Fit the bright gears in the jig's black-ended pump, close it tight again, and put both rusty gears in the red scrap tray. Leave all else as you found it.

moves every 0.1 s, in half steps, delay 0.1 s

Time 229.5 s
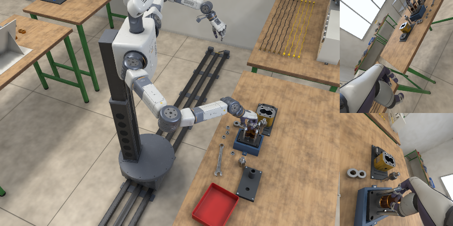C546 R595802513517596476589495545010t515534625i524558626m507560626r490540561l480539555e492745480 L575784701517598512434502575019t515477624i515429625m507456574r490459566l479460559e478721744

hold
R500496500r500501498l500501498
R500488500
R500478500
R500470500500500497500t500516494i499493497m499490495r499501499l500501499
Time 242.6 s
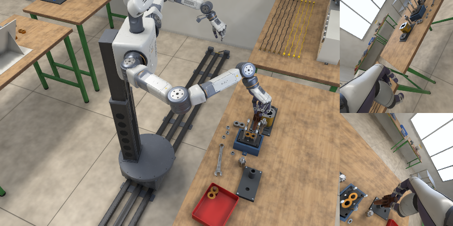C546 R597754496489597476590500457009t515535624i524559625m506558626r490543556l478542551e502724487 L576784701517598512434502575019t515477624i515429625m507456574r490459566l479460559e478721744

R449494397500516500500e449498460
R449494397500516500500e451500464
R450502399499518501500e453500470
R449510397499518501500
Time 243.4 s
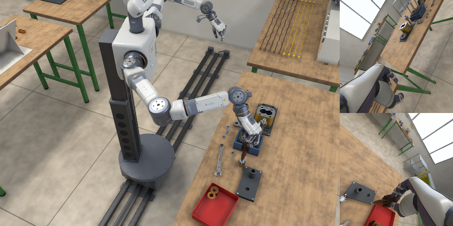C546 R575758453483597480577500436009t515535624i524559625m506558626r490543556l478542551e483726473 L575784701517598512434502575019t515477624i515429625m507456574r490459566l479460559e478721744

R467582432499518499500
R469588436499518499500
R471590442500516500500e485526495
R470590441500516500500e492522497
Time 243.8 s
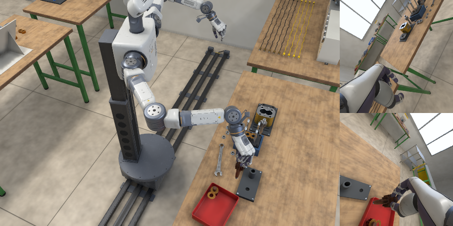C546 R569774438481597482568500427009t515534624i524559625m506558626r490543556l478542551e478732471 L575784701517598512434502575019t515477624i515429625m507456574r490459566l479460559e478721744

R474586448499516501500e499522501
R480574461499514499500e500524503
R490564477499508499500e501522504
R492556486e503520503
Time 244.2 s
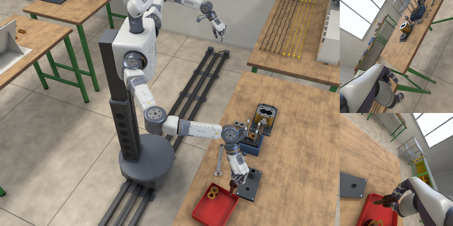C546 R563792428479597485560501420009t515534624i524559625m506558626r490543556l478542551e477737471 L575783701517598512434502575019t515477624i515429625m507456574r490459566l479460559e478721744

R495548494e503516503
R497536500
R497522500
R494510497503500497500
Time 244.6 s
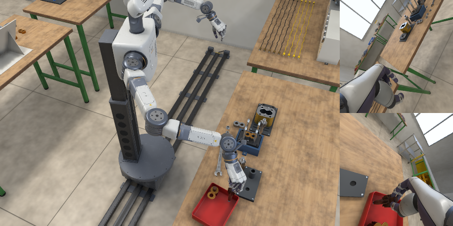C546 R562801426479597485559500419009t515534624i524559625m506558626r490543556l478542551e478740472 L575784701517598512434502575019t515477624i515429625m507456574r490459566l479460559e478721744

R488500492505500493500
R478498485507500490500
R468502477511500485500
R460506471513500482500
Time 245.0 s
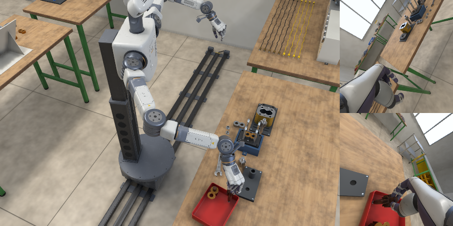C546 R560803425483598487559500419009t515534624i524559625m506558626r490543556l478542551e474741470 L575784701517598512434502575019t515477624i515429625m507456574r490459566l479460559e478721744

R455510468515500478500
R453514467517500477500
R453520467518500475500
R456526467519500477500
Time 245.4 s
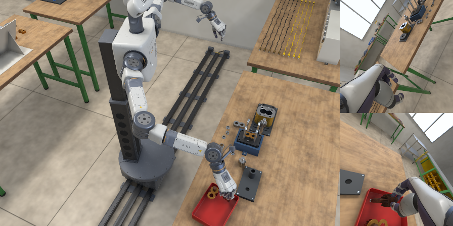C546 R553805419497600497559500419009t515534624i524559625m506559626r490543556l478542551e463740467 L575784701517598512434503575019t515477624i515429625m507456574r490459566l479460559e478721744

R457532468518500478500
R460536471517500477500
R464538476517500477500
R468540477518500478500
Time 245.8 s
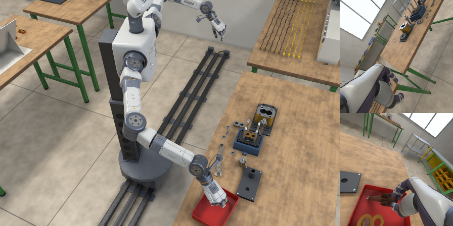C546 R545810413513599509559500419009t514534624i524558625m506559626r490543556l478542551e453740465 L575783701517598512434503575019t515477624i515429625m507456574r490459566l479460559e478721744

R473540479516500479500
R477540481515500481500
R481540485513500482500t501517494i498491497m500491495
R484534488511500485500t501514496i498493498m500492497
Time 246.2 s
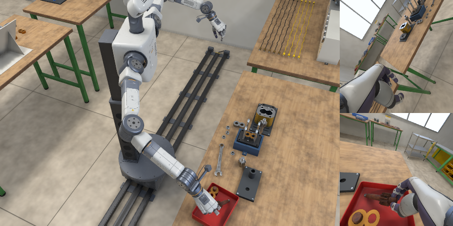C546 R539818410528594521559501419010t514534624i524558625m506559626r490543556l478542551e450744466 L575784701517598512434502575019t515477624i515429625m507456574r490459566l479460559e478721744

R488530492506500489500
R492522494503500494500m499492496
R494516497t502516495
R499508499t502518494i499492497m499490495
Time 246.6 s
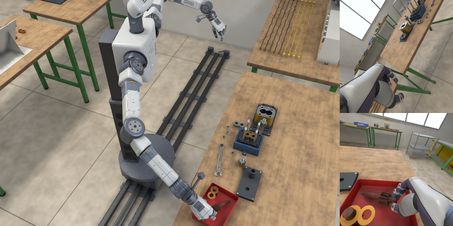C546 R537825408535590526559500419011t514533625i523558625m507559627r490543556l478542551e451749467 L575783701517598512434502575019t515477624i515429625m507456574r490459566l479460559e478721744

R500502500t501509498i499496499m500495498
R500500500t500499500i499500500m501500500
Rt500498500i500502500m500502500
Rt500496500i500504500m500504500
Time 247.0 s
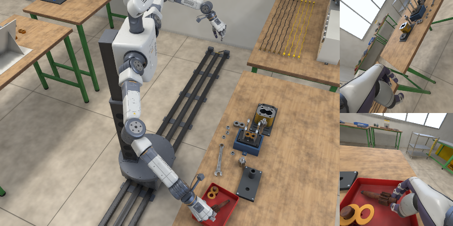C546 R537826407535590526559500419012t514532625i523558625m506560627r490543556l478542551e452751467 L575784701517598512434502575019t515477624i515429625m507456574r490459566l479460559e478721744

Rt500493499i501509500m500510499r500499502l500499501
Rt501495500m500507499r501497503l500499503
Rt501498500r500498506l500499503
Rm500500499r500499504l501498506
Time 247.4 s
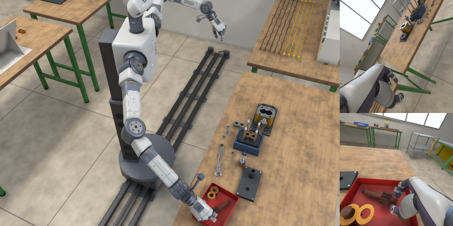C546 R537826408535590526559500419026t514526624i523566625m507568626r490541558l478541552e452750467 L575784701517598512434502575019t515477624i515429625m507456574r490459566l479460559e478721744

hold
Rm500499500r500500502l500500503
Rr500500502l500500502
Rr500500502
Rr500500502
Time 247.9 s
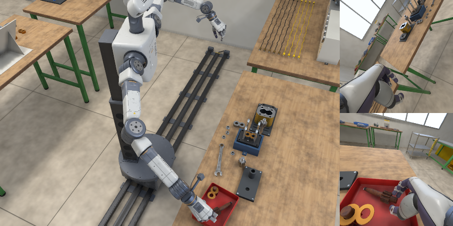C546 R537826407535590526559500419027t514526625i524567625m507568626r490540563l478539559e452750467 L575784701517598512434502575019t515477624i515429625m507456574r490459566l479460559e478721744

R500496500r500500502
R500476500
R504452504499498501500r500500501
R520436528494492505500
R540438558488486511500
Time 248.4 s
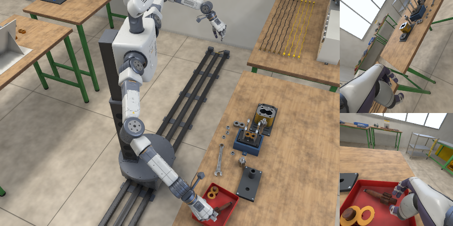C546 R537821407535590526559500419026t514526625i524567625m507567626r490540566l478539559e450747466 L575784701517598512434502575019t515477624i515429625m507456574r490459566l479460559e478721744

R559452585484480512500
R568468598482478513500
R572478602482480513500e521488499
R574480604482480513500
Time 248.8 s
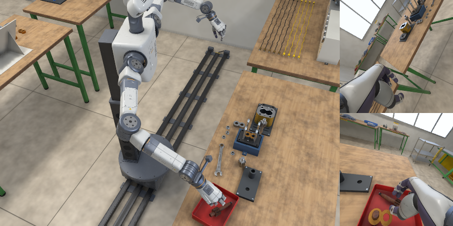C546 R545812419526594521567498426026t515526625i524567625m507567626r490540566l478539559e448740465 L575784701517598512434502575019t515477624i515429625m507456574r490459566l479460559e478721744

R572480602483480511500
R571482603484480512500
R571482601484480512500
R574480604484480512500
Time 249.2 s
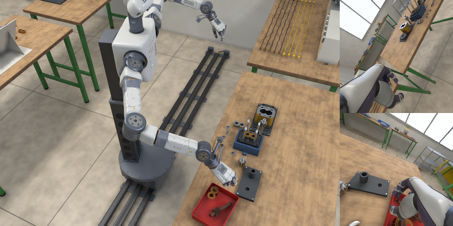C546 R559808439516598512577495436026t515526625i524567625m507567626r490540566l478539559e455741466 L575784701517598512434502575019t515477624i515429625m507456574r490459566l479460559e478721744

R574480604484480512500e572506516
R571480603484480512500
R571484603482480513500
R567490599482480513500
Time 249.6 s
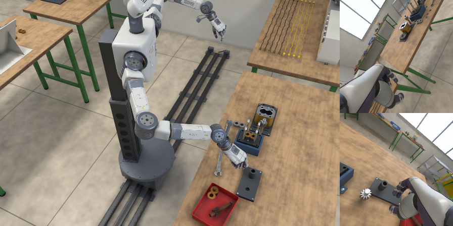C546 R572805459507600503585496447026t515526625i524567625m507567626r490540566l478539559e468742469 L575784701517598512434502575019t515477624i515429625m507456574r490459566l479460559e478721744

R549512571487486509500
R528532542493492504500
R509536513
R503524503
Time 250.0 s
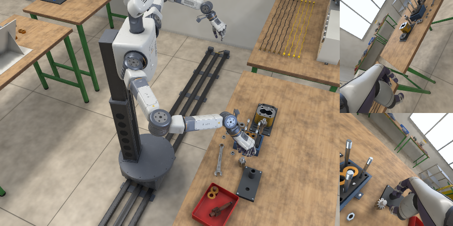C546 R584805476499600493591498458026t515526625i524567625m507567626r490540566l478539559e481745474 L576784701517598512434502575019t515477624i515429625m507456574r490459566l479460559e478721744

hold
hold
R500500500
hold
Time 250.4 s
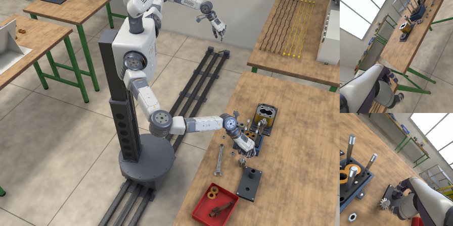C546 R585809477499600492591497458026t515526625i524567625m507567626r490540566l478539559e482747475 L575783701517598512434502575019t515477624i515429625m507456574r490459566l479460559e478721744

hold
hold
hold
hold
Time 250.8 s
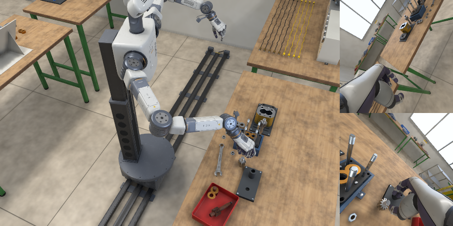C546 R585809477499600492591497458026t515526625i524567625m507567626r490540566l478539559e482747475 L575784701517598512434502575019t515477624i515429625m507456574r490459566l479460559e478721744

R499520501
R499542501
R499554501
R500548500
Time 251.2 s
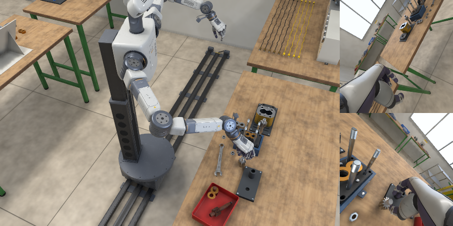C546 R584814477499600492591497458026t515526625i524567625m507567626r490540566l478539559e482748475 L575784701517598512434502575019t515477624i515429625m507456574r490459566l479460559e478721744

R500530500
R499512501
hold
Rt500506500i500496501m500494500
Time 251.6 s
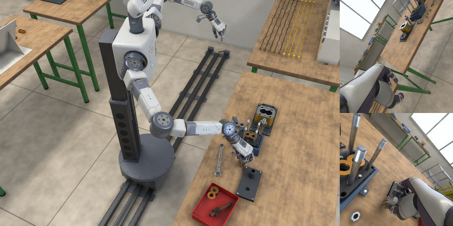C546 R584819477499600492591497458026t515526625i524567625m507567626r490540566l478539559e483751476 L575784701517598512434502575019t515477624i515429625m507456574r490459566l479460559e478721744

hold
Rt500506500i500495500m500494500
Rt500506500i500493500m500494500
Rt500505500i500493500m500494500
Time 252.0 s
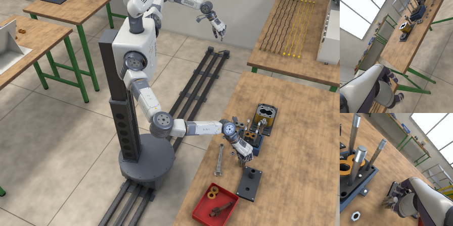C546 R584819477499600492591497458015t515532625i524562626m507561626r490540566l478539559e483751476 L575784701517598512434502575019t515477624i515429625m507456574r490459566l479460559e478721744

Rt500500499i500493499m500499499
Rt501507498i499497499m499497498
Rt502515495i499495498m499494497r500501498l501500498
Rt502520494i498494497m499492497r500500497
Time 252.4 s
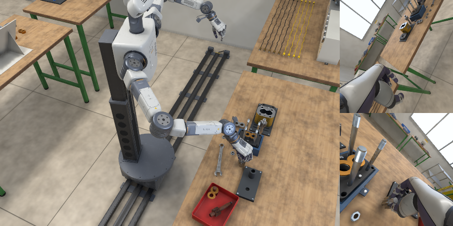C546 R584819477499600492591497458012t515531625i524558626m506559625r490540566l478539559e483751476 L575784701517598512434502575019t515477624i515429625m507456574r490459566l479460559e478721744

Rt501515495m500493497r500500497l501501497
Rr500500497
Rr500500497l501500498
Rr500500497l500500498
hold
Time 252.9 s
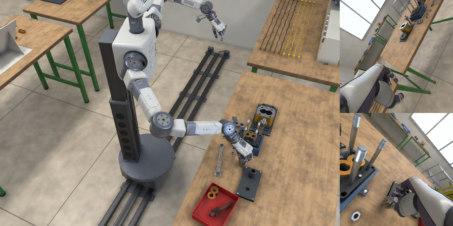C546 R584819477499600492591497458010t515534624i524559626m506559625r490540561l479540555e483751476 L575784701517598512434502575019t515477624i515429625m507456574r490459566l479460559e478721744

Rt501514496r500501497l500500498
hold
R500488500r500501498l500501498e500488497
R500468500
R503436506t501515495r500501498
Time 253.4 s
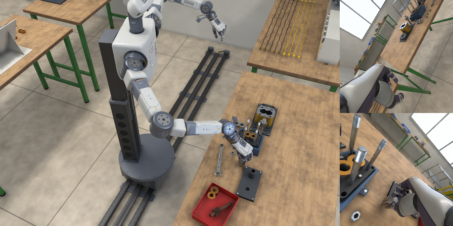C546 R584818477499600492591498458010t515534625i524559625m506559625r490541558l479540552e483750476 L575784701517598512434502575019t515477624i515429625m507456574r490459566l479460559e478721744

R504408513t501517494i499492497m500492496l500501499
R506386521t502519493i499491497m500491496r499501499
R507380526i498490497r499501499
R509378530m499490496e509456498
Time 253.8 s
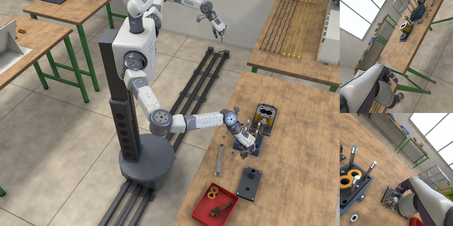C546 R585800479500600492591497458009t515534624i524559625m507559626r490542556l478542551e482745474 L575784701517598512434502575019t515477624i515429625m507456574r490459566l479460559e478721744

R509380530501498501500e514452501
R511382536
R514388544
R520408563
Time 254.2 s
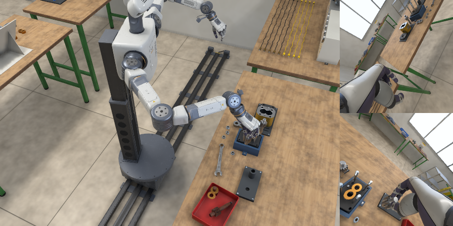C546 R587777486499600493591498459009t515534624i524559626m506559626r490543556l478542551e484736474 L575784701517598512434502575019t515477624i515429625m507456574r490459566l479460559e478721744

R528442586
R532486603
R534524605500498500500e558508542
R526560585e542520534
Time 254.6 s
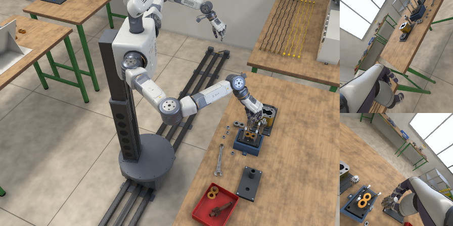C546 R593768503499600493591498459009t515534624i524559626m506559626r490543556l478542551e494733480 L575784701517598512434502575019t515477624i515429625m507456574r490459566l479460559e478721744

R516586556e524534524
R507592526e509538513
R501578510e504530507
R499552501
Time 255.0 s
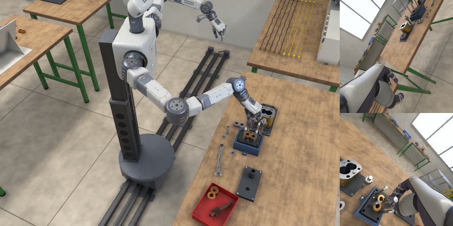C546 R596782513499600493592498460009t515534624i524559626m506559626r490543556l478542551e500738486 L576784701517598512434502575019t515477624i515429625m507456574r490459566l479460559e478721744

R499528501
R500512500
R500504500
hold
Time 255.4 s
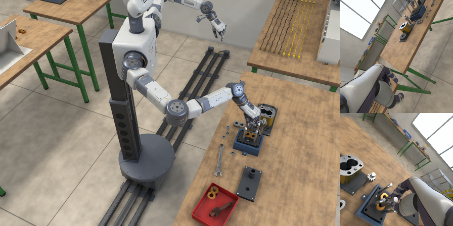C546 R596791513499600493591498460009t515535624i524559626m506559626r490543556l478542551e500742486 L575784701517598512434502575019t515477624i515429625m507456574r490459566l479460559e478721744

hold
hold
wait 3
R496498504496500496500
R494498505490500493500
